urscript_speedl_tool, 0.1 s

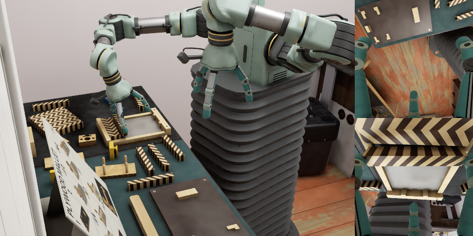R -165 748 1404, 33 94 7, 12 -12 99, 142, tips 0 -86 144, 77 45 143, -58 33 151. L 104 490 1014, 0 100 0, -61 0 80, 142, tips 0 82 147, 71 -41 147, -71 -41 147. Base. Camera 812, 0 47 88, 100 0 0

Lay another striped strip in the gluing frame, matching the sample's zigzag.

speedl(in_tool([0.011, -0.017, 0.012, 0.01, -0.01, 0.04]), a=5) # right
rq_move(21) # right
set_thumb([0.000, 0.000, 0.000]) # right
set_index([0.000, 0.000, 0.000]) # right
set_middle([0.000, 0.000, 0.000]) # right
speedl(in_tool([0.000, 0.000, 0.000, 0.00, 0.00, 0.00]), a=5) # left
rq_move(0) # left
set_thumb([0.000, 0.000, 0.000]) # left
set_index([0.000, 0.000, 0.000]) # left
set_middle([0.000, 0.000, 0.000]) # left
set_base([0.000, 0.000, 0.00])
